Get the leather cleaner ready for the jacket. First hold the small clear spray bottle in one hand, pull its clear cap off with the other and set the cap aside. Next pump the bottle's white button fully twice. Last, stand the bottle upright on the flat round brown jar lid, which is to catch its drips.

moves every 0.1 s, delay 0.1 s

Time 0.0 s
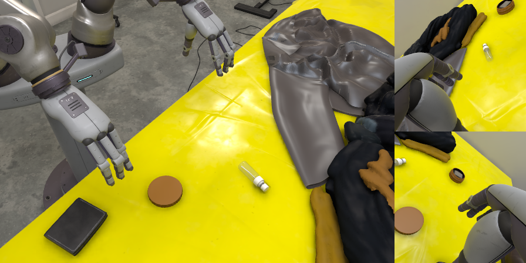C546 R451622353500600500576500435106t516488636i528615637m505616638r482616634 L504622432500600501423499564105t517512636i528385637m506384638r482384634

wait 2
Lr501510502
Lr504541499
Lr506569479
Lr505567459
Lr503539464
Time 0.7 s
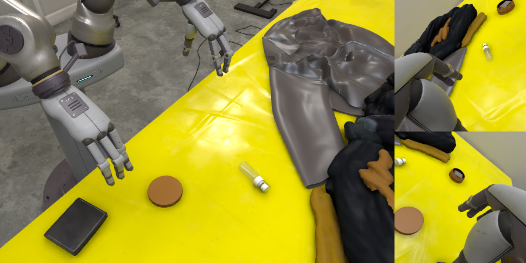C546 R451622353500600500576500435106t516488636i528615637m506616638r482616634 L504622432500600501423499564105t516512636i528385637m506384638r487443624

hold
Lr500505490
Lr500503492
L501501497500498500500t500494501i499506501m500506500
L503503493499496500500t500489501i499511501m500512500
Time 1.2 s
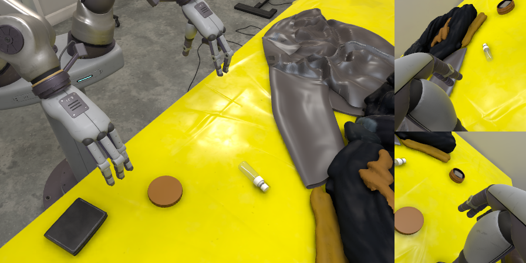C546 R451622353500600500576500435106t516488636i528615637m505616638r482616634 L504622432500600501423499564105t517512636i528385637m505385638r489469590

L506507487498492500500t500488501i499512500m500512500r500500499
L510511481497487500500t500488500i499510500m500512500
L512513476496485500500t500489500i499510500m500512500
L513514473496483500500t500489500i499511500m500512500
L513514472496482500500t500495500i499510500m500505500
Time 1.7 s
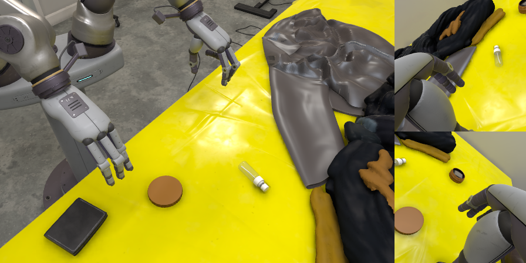C546 R451622353500600500576500435106t516488636i528615637m505616638r482616634 L508628423500600496411502546072t517493637i527404638m505405638r489469589

L513514473496482500500t500497500i500503500m500505500
L514515473496482500500t500497500i500503500
L513515472496483500500t500497500
L513515472496482499500t500496500i500503500m500503500r500500499
L513514472496482499500t501483498i499509499m500509498r500501496
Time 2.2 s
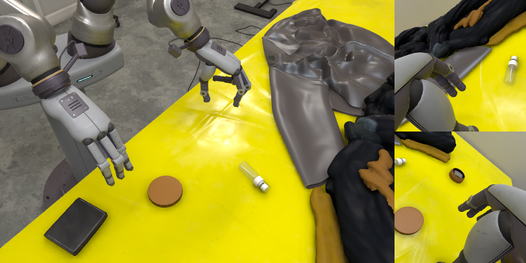C546 R451622353500600500576500435106t516488636i528615637m506616638r482616634 L516636407502599489401503513059t517487637i526412638m505411638r489469588

L513514473496483500500t500496499i500502499m500502499r500500499
L514514473496482500500t500504500i500497500m500497500r500500501
L514515472496482499500t499508501
L513515472496483499500
L513515472496482500500
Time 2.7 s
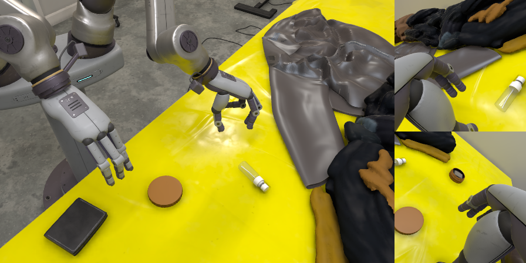C546 R451622353500600500576500435106t516488636i528615637m506616638r482616634 L523643393506598483402503482055t517484637i526413638m506413637r489470588

L513514472496482500500
L512514473496483499500
L512513475496484499500
L510511479497487499500
L507507485498491500500
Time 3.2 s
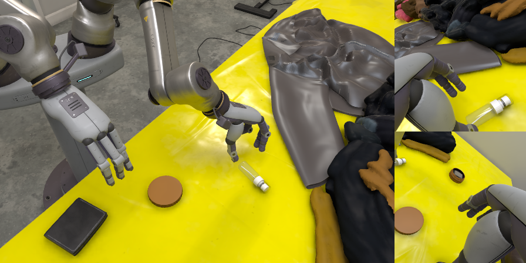C546 R451622353500600500576500435106t516488636i528615637m505616638r482616634 L530652377513597479414500448057t516485637i526412638m506412638r489470588

L504504492499495500500
hold
L500500499
hold
Lt500498500i500501500
L501503500t500493500i500505500m500505500
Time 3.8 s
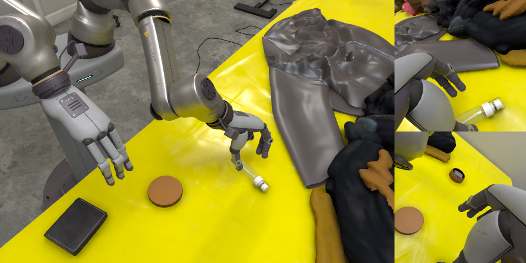C546 R451622353500600500576500435106t516488636i528615637m506616638r482616634 L532653374514597479418500443057t516485637i526412638m506412638r489470588

L500508501
L500516501t500495500i500505500m500505500
L500523502t500496500i499506500m500504500
L499525502500499500500t500496500i499506500m500504501
L499521501t500496500i499506500m500504501
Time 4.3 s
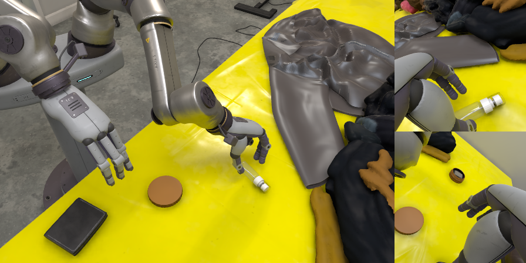C546 R451622353500600500576500435106t516488636i528615637m506616638r482616634 L532660375514597479418500443043t517478637i525419638m506418637r489470588

L500514501t500496500i499506500m500505500
L500509501t500495500i499506500m500506500
L500504500t500495500i499506500m500506500
Lt500495500i499506500m500505500
Lt500495500i499506500m500506500
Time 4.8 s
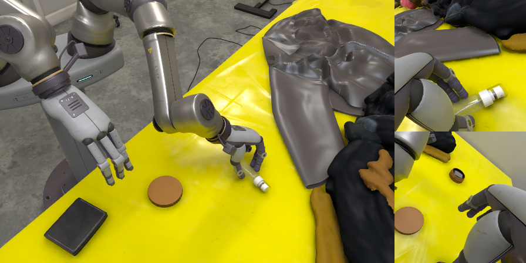C546 R451622353500600500576500435106t516488636i528615637m505616638r482616634 L532666375515597479418500442028t517471637i524429638m506425638r489470588

Lt500500499i500501500m500506500
Lm500506500
Lm500506500
Lt500492498i499507498m500503498
Lt502479495i499513496m500508496r500501496
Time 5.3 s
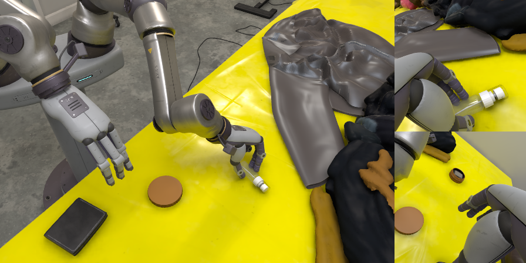C546 R451622353500600500576500435106t516488636i528615637m506616638r482616634 L532666375515597479418501442025t517472637i524430639m506430638r489470588

Lt503468489i499518494m500513493r500502495
Lt504467488i498518493m500515493r500501495
Lr500501495
Rt500506501i499494501m500494500r501494500 L499500499i498519493r500501495
Rt500511501i499489501m500488500r501488500 L499495500m500514494r500501495
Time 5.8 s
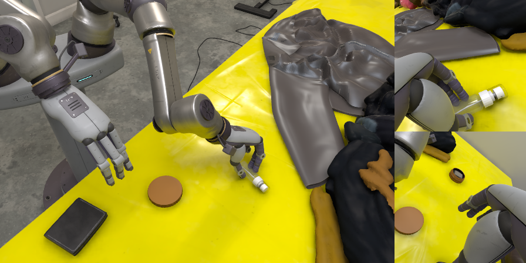C546 R451622353500600500576500435106t516488636i528615637m506616638r482616634 L532666375515597479418500442020t517469636i524432638m505431637r489471582

Rt500511501i499488500m500488500r501488500 L498489500499503502500r500501495
Rt500512500i499490500m500488500r501489500 L496484501498506503500t502475492i499515495m500510496r500501495
Rt500511500i499490500m500488500r501489500 L494485501497509506500t502477493i499514495m500509496r500500495
Rt500511500i499489500m500488500r501489500 L491489502496513508500r500500496
Rt500510500i499490500m500490500r501489500 L489492503494515509500t502475492i499515495m500510496r500499497
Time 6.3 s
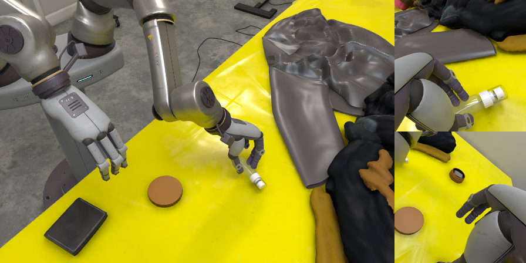C546 R451622353500600500576500435076t517505637i527598638m505598638r484598634 L530661375508597476414494449021t517469637i524432638m505431637r489473574

Rt500503500i500497500m500495500r500495500 L489493502493515509500t503472490i499516494m500512495
Rt500502500i500496500m500497500r500497500 L489494503493514509500t503469488i499518493m500513494r500500499
Rt500499500i500500499m500499500 L488494503492514509500t504468488m500514494
Rt500508499i500495499m500497499 L487494503490514509500
Rt500502500i500499500m500499500r500499500 L488495503489514508500i498519493
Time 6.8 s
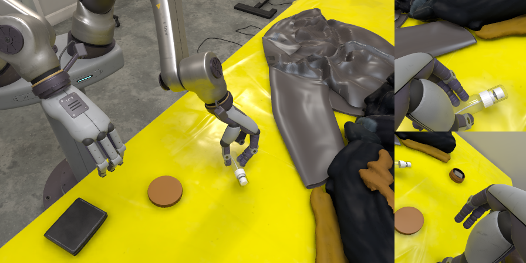C546 R451622353500600500576500435059t517513637i526588638m506588638r485589634 L522657376484592464406475477020t517469636i524432638m506432637r489472570

Rt500507499i500495500m500497499 L487496503489514507500
R501500501500499500500t500499500i500501500m500501500 L487496503489513507500
R505500504500496501500i500501500 L486496503488513507500
R510500507501493503500 L486497503487513506500
R515501511502489504500 L485497503486512506500
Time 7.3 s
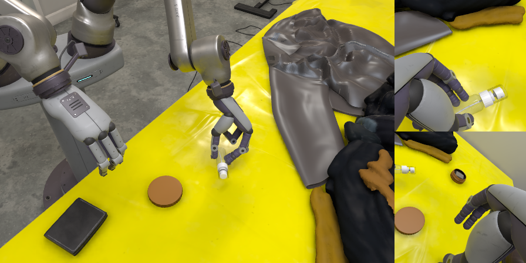C546 R452622354500600500578500437053t517517637i526586638m505587637r485588634 L514654377461579453409460508020t517469637i524432638m505432637r489472570

R518501514503485503500 L485498503486511505500
R519501516504483501500 L484499503485511504500
R518501516505482499500 L483499503484510504500
R517501515505482497500 L484499503484509504500t503471490i499517494m500512495
R515501513505483495500 L484500502484508504500t503468488i498519493m500513494
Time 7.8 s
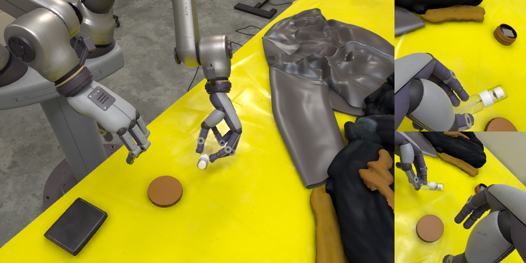C546 R461623362496600506592506461054t517516637i526587638m506587637r485588634 L505652378444561443417459538020t517469637i524432638m505432637r489472570

R514501512505483493500 L483501502483508504500
R513501511505484492500 L483501503483507504500
R511501510504485491500 L483501502482506503500
R510502510504485490500 L482501502482504503500
R510502509503486489500 L482502503482503503500
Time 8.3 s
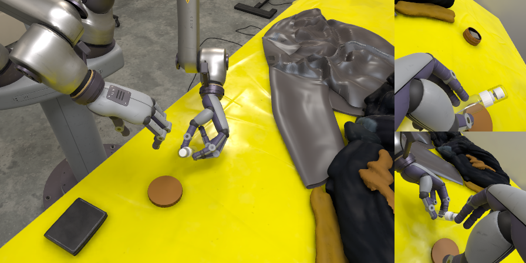C546 R469623369506599513600495492054t517516637i526587638m506587637r485588634 L495651379433538436426471561020t516469637i524432638m506432637r489472570

R509502508503487489500 L482502502481502503500
R507501506502490491500 L482503502481501502500
R504501504502493493500 L482503502482500502500
R502500503501496496500 L485502501485500502500
L490502501490500502500
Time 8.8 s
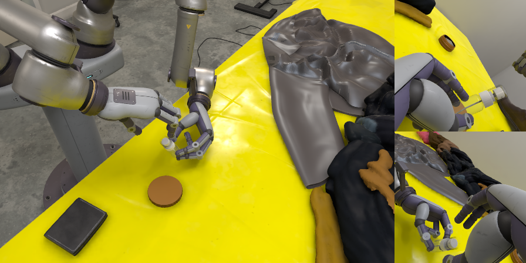C546 R474623373520596520597477513054t517516637i526587638m505587637r485588634 L485651380430511429428491569020t516469637i524432638m505432637r489472570

L495501501495500501500
L498501500498500500500
hold
hold
R501501500t500501500r500499500
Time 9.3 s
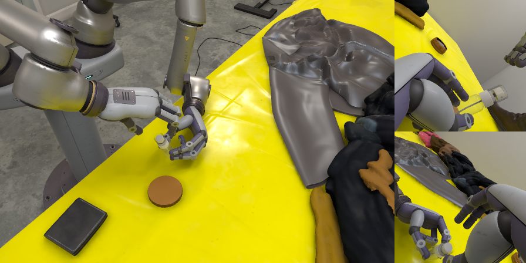C546 R475623374521596520596476514054t517516637i526587638m505587637r485588634 L482652380430504428428497570020t516469637i524432638m505432637r489472570

R501505500t500505500i500495500m500495500r500495500 L500500500499500501500t505459481i498523490m500518491
R502510501 Lt505457480i498524490
R503516501t500504500i500495500m500496500r500495500 L500501499i498525489m500519490
R504519502t500504500i500495500m500496500r501494500 L500501499499500500500
R503518502i500495500m500496500r501494500
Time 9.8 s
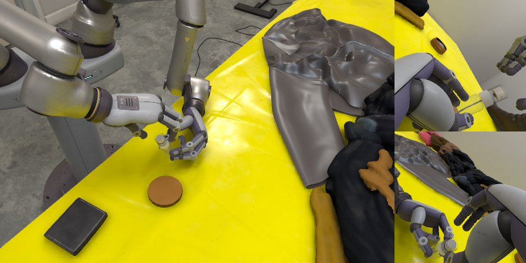C546 R476629374521596520596476514044t517521637i525581638m505582637r485582634 L482652380430502428428497570020t516468636i524432638m505432637r489472570

R503514502t500504500i500495500m500496500r501494500
R502509502t500504500i500495500m500496500r501494500
R501504501t500504500i500496500m500496500r501494500
R500501500t500504500i500495500m500496500r501494500
Rt500504500i500495500m500496500r501494500
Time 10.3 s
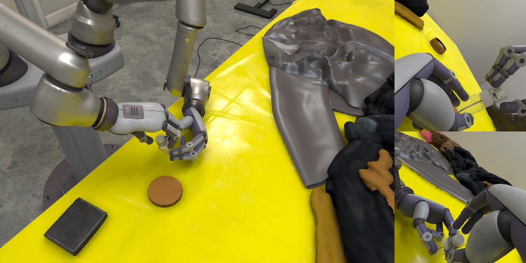C546 R477634375521596520596476514031t517527637i524573638m505576637r486572634 L482652380430502428428497570020t516468636i524432638m506432637r489472570

Rt500504500i500495500m500496500r501494500
Rt500504500i500495500m500496500r501494500
Rt499505500i500495500m500496500r501494500
Rt499505500i500495500m500496500r501494500
Rt499500500i500501500m500496501r501494500
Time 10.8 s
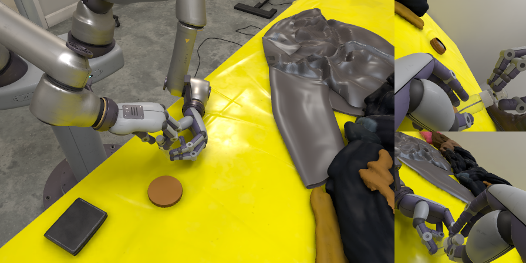C546 R477634375521596520596476514019t517532637i524567638m505569637r487562634 L482652380430502428428497570020t516468636i524432638m506432637r489472570

Ri500501499m500499500
Rt502519494i499489496m500497498r500503500 Lt504467487i498519493m500514493
Rt503532488i498481493m500493496 Lt501488497i499507498m500505498
Rt503529489i499483494 L500499500t500501500i500499500m500499500
Rt503530488i498481493m500490495 Li500499500m500499500
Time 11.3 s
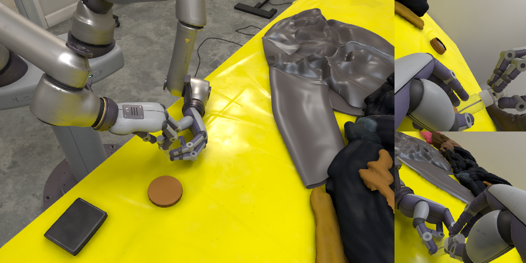C546 R477634375521596520596476514015t517536636i524565637m506569638r487561634 L482652379430502428428497570021t517469637i524431638m506431637r489472570

Rm500489495 Lt499501500i500499500m500498500
Lt500501500i500498500m500498500
Lt500504500i501493500m500494500r500500503
Lt500509500i501488499m500490500r500499510
R501500500 Lt500506500i501492499r500499510
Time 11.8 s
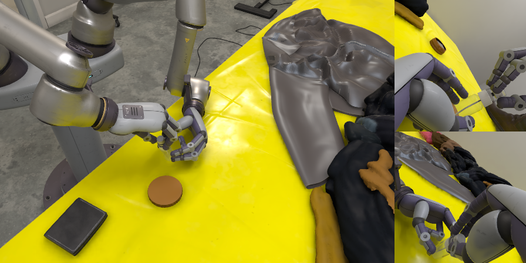C546 R477634375521596520596476514014t516536636i524564638m505569638r487562634 L482652379430502428428497570029t517472637i524427639m506427638r489472571

R501500501499500501500 L500499500502500499500m500496500r500498510
R502499503497500503500 L499497500504500496500r500498508
R504498504494500507500 L498494500506501492500r500498506
R505499506491500509500 L498493499508501490500r500499504
R506499507490500510500t504531488i498481492m500488495 L498492499509500489500
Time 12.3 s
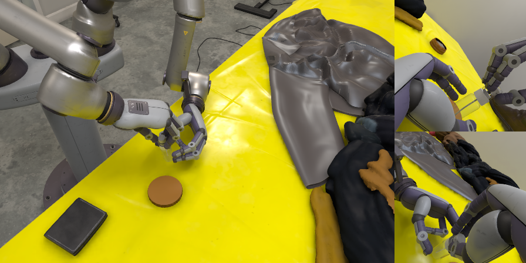C546 R478634376513598514598484515014t516536636i524564638m505569638r487562634 L482650379430513429429498570043t516478637i525419638m505419638r489470587

R506498506490500510500t503529489i499482493 L497492498510500489500
R505498504492500507500 L498494498508501491500
R503499503494500504500 L498496499505501494500
R502500501497500502500
L500499500
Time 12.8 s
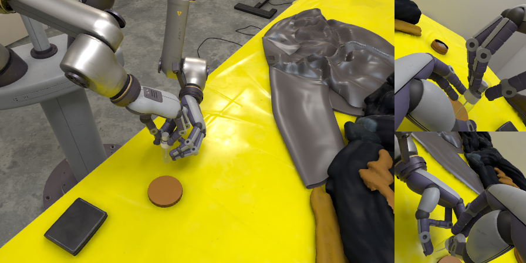C546 R480633378500600500599500516014t516536636i524564638m506569638r487562634 L481648379433532433429500571043t517478637i525419638m506419638r489469588

hold
hold
hold
Lt500496500i500503500m500503500
Lt500495500i500504500m500505500
Lt500495500i500504500m500505500
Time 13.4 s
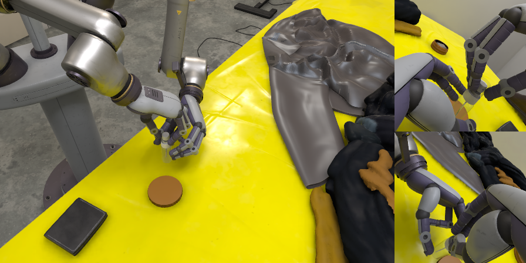C546 R480634378500600500599500516014t516536636i524564638m506569638r487562634 L481648379433533433429500571039t517476637i525421638m506421638r489469588

Lt500496500i500504500m500505500
Lt500496500i500504500m500505500
Lt500496500i500504500m500505500
Lt500496500i500504500m500499500
Lt500496500i500504500m500498500
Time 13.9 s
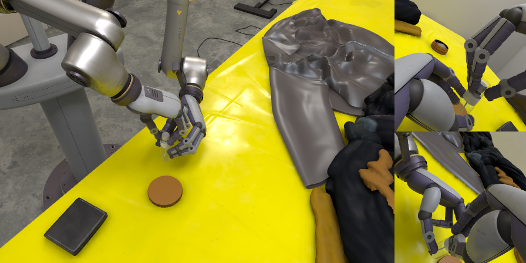C546 R480634378500600500599500516014t516536636i524564638m506569638r487562634 L481648379433532433429500571026t517470637i524427638m506428638r489469588

R500500500 Lt500496500i500499500
Lt500499500i500501500m500501500
Lt501483494i499510497m500510496r500501497
Rt504528489i499482492m500487494 Lt503468487i498520494m500518493r500502495
Lt505459480i498524491m500522490r500501495
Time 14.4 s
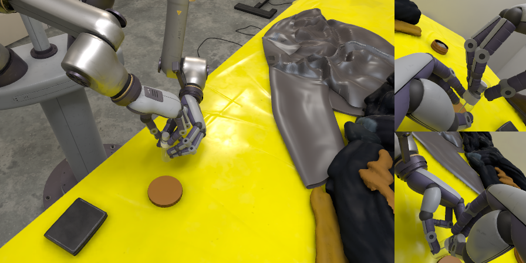C546 R480634378500600500599500516014t516537636i524564638m506569638r487562634 L481648379433532433429500571021t517466636i524427638m506428637r489470586

Lr500501495
Li498524491m500521490r500501495
Lr500501495
Lr500501495
Lr500501495
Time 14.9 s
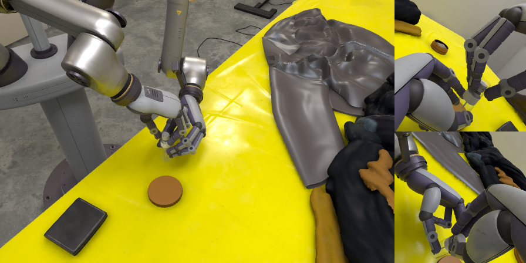C546 R480634378500600500599500516014t516536636i524564638m506569638r487562634 L481648379433533433429500571019t517465636i524428638m505429637r489472579

R500498500 Lr500501495
R500496500
R500492500 Lr500500497
R500489500t505532487i498479491m500486493
R500485500t506535484i498477490m500484492
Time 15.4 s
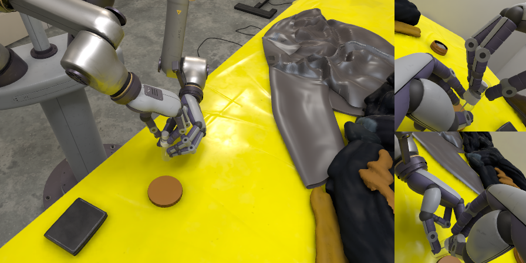C546 R480632378500600500599500516014t516537636i524564638m506569638r487562634 L481647379433532433429500571019t518465636i524429638m505430637r489473572

R500482500t506539481i498475488m500482491
R500482500t506538481
R500487500t504531486i498481491m500484492
R500490500t503525490i499484493m500486493
R500493500
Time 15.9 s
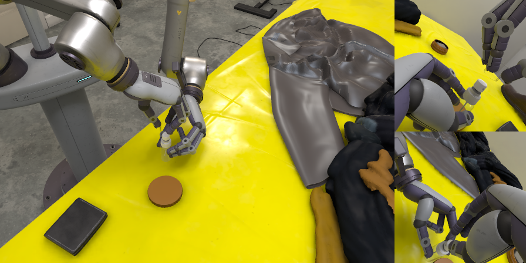C546 R480624378500600500599500516012t517538636i523563637m505570638r487562634 L481648379433532433429500571019t518465636i524429638m505430637r489473571

R500497500
hold
hold
R493500498 L500503500499500499500
R484500496 L500507501499500498500
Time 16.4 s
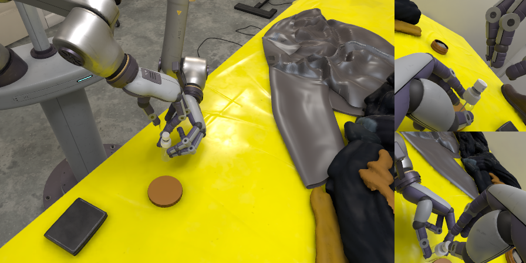C546 R479623378500600500599500516013t517537636i523563637m506569638r487562634 L481648379433532433429500571019t518465636i524429638m505430637r489473571

R473502492 L501514502498500497500
R464507490 L501518502497500497500
R461515490 L500520501497500497500
R462524490 L500518501497500497500
R465532491 L501515501
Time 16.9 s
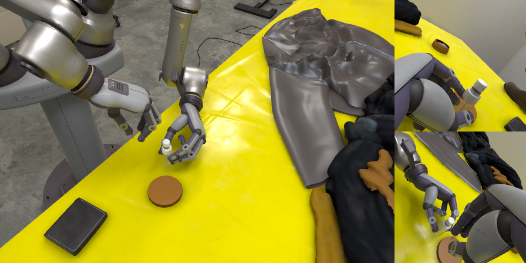C546 R462627373500600500599500516013t517537636i523563637m505569638r487562634 L481657380435533432430507571019t518465636i524429638m506430637r489473571

R469537492 L501510501t503459480m500519491r500499499
R476542494 L500506501
R484544496 L500503500
R492545498 L500502500
R497543499
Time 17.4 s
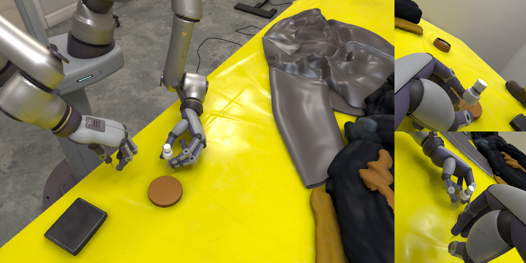C546 R449649370500600500599500516013t517537636i523563637m506569638r487562634 L481660380435533431430509570019t518465636i524429638m506430637r489472570

R500536500
R500525500
R500515500
R500507500
hold
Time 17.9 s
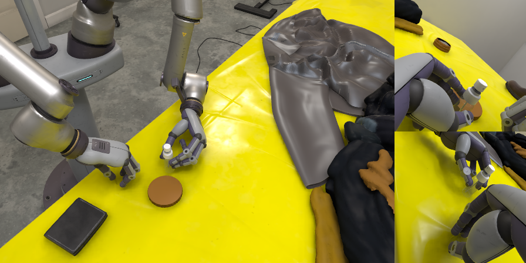C546 R449664370500600500599500516013t517537636i523562637m506569638r487562634 L481660380435533431430509570019t518465636i524428638m505430637r489472570

Rt503529488i499483493m500485493
Rt504533486i498481492m500484492
Rt505536483i498479490m500483491
Rt503530487i499483492m500486493
Rt501510497i500494498m500495498
R500500500t500499500i500501500m500501500
Rt500499500i500501500m500501500r500502500
Rt500499500i500502500m500502500r500503500 Lt502460480
Rt500499500i500502500m500502500r500503500
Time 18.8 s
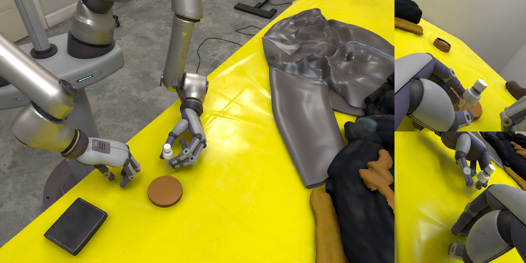C546 R449664369500600500599500516017t516534637i524564638m506571638r487562634 L481660380435533431430509570019t518465636i524429638m506430637r489472570

Rt501494500i501507500m500506500r499507500
Rt501488500i501515500m500511500r499513500
Rt500485500i502517500m500515500r498517500
Rt500486500i501516500m500514500
R500499500i501509500m500507500r499512499
